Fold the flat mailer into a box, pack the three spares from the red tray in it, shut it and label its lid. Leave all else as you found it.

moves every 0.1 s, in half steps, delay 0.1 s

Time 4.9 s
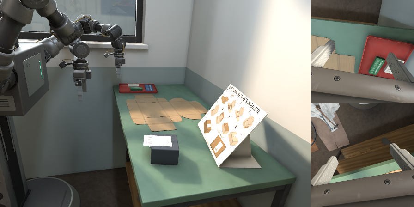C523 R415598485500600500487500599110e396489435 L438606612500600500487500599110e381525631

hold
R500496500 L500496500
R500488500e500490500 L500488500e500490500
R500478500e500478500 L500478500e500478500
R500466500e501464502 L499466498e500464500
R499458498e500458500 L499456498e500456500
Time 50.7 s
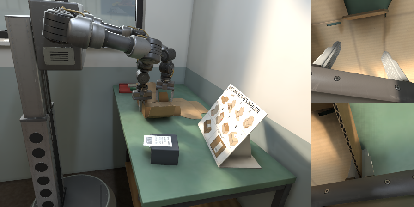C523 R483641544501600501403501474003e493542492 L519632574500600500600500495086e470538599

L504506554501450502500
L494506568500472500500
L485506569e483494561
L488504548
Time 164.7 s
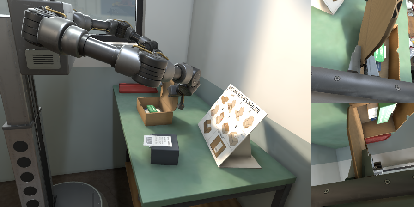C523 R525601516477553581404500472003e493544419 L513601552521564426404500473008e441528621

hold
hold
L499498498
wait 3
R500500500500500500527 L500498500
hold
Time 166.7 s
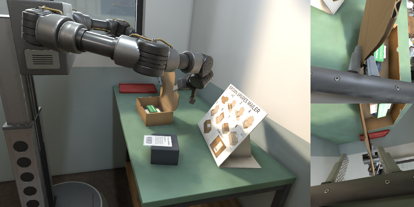C523 R535587500477553582404500472062e494534411 L513601552521565427404500472008e441528621

R546562523
R521570529e501534583
R496554519e498532534
R478530500e498522482
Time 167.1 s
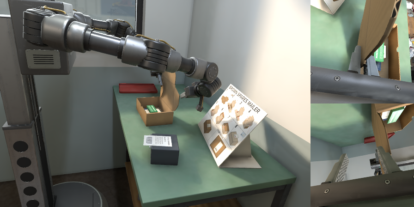C523 R543600504476553581404500472062e496537431 L513601552521564426404500472008e441528621

R470510486500500500500e495510448
R463500483e495506434
R459500491e490508437
R454500499
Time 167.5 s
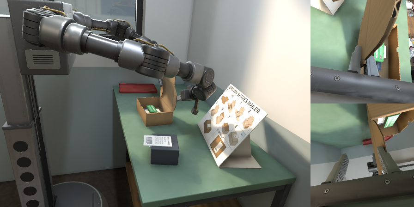C523 R537601502477553581404500472061e495539423 L513601552521564426404500473008e441528621

R452498507 L501498502
R453498516
R458498523
R465498530
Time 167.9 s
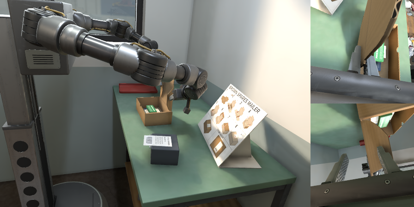C523 R528601504477554581404500472061e492542412 L513601552520564426403500474008e441528621

R469500537
R476500544
R482500545500498500492
R487498546
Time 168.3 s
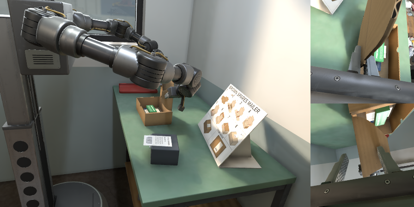C523 R524601511476553581404500472062e492544413 L513601552520564426404500473008e441528621

R492500543500500500480
R497500540
R505500533500502500487
R509500528
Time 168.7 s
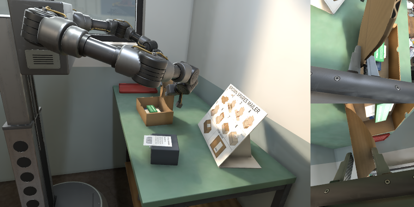C523 R522601519476554581404500471033e493544419 L513601553521564426404500472008e441528621

R506500520500500500493
R496500512
R493500504
hold
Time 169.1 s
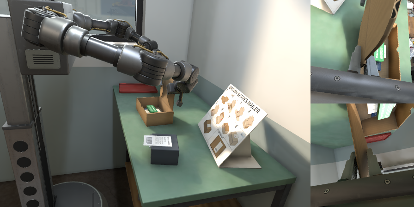C523 R523601523476554581404500471020e494544424 L513601552521564426404500472008e441528621

hold
hold
R498498501500500500480
hold
hold
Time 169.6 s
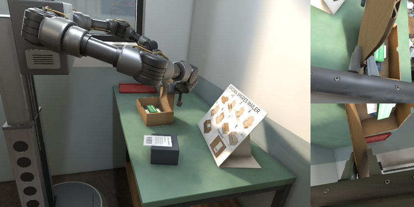C523 R522601523476554581404500471020e494545423 L513601552521564426404500472008e441528621

hold
hold
hold
hold
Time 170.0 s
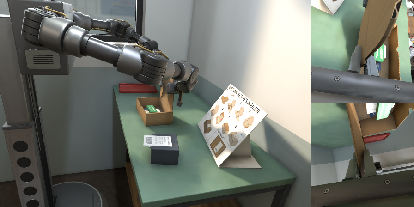C523 R522601522475554581405500470009e494544424 L513601552521564426404500473008e441528621

hold
R493502497504504488500 L490498499510496493536
R484502494508502476500 L477496501520494487500
R477504491510502467500 L459494507532494487500
R472506490512502464500 L450492518536494493500
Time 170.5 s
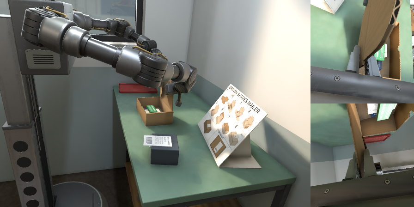C523 R521601522479553582405508470009e493546419 L511601552525568431404506472019e440526623

R472508490514500462500 L449496524539494498500e492436510
R472510490514500462500 L451502524542494502500
R473512491512500464500e477524453 L456510517541494504500
R473514491511500462500 L462514511540494507500
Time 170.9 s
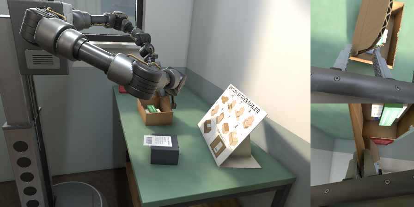C523 R515602520494549587411537473009e487553405 L500600557530584455406518471044e438513625

R473516491511500462500 L466520506538492511500
R475518490512500464500 L467520505535492510500
R476520492512500464500 L468520506530494514500
R478520493511500462500 L470514510524496515500
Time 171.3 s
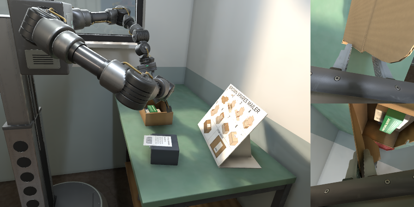C523 R510605519505543590422558476009e483557400 L494603558527593476406519471044e444508618

R481520493510500465500 L478500517518496517500
R482520495511500469500 L486482519514498515532
R485520495510500472500 L488456503512498507500
R488518496510500475500 L486434478509498496500
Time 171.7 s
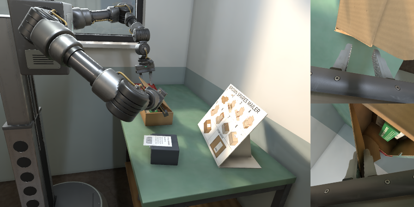C523 R506610517516533593441579482009e476567395 L489603561516598491405513471052e448501610

R491512497506500484500 L483424452511498491500
R496504498 L483426430511498488500
L487444411512500490500
L494464399512500490500e537458385
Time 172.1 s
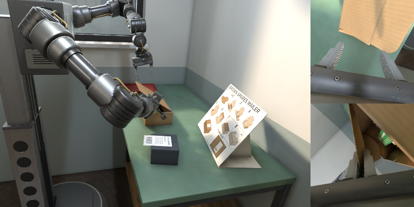C523 R505612517519529594449585485009e474569395 L486588551523597499407522471076e452490599

L516490399512498490500e541478373
L537508409511498488500
L550520430510498489500
R500500500502498499500 L550524448509498492500
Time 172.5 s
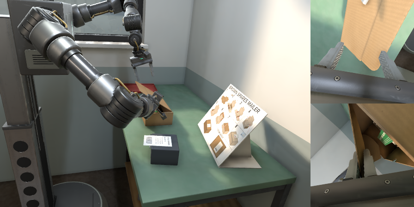C523 R505612517519529594449585484009e474569395 L489586534529595506409530472076e458488580

L534516471504500495500
hold
hold
L499500503
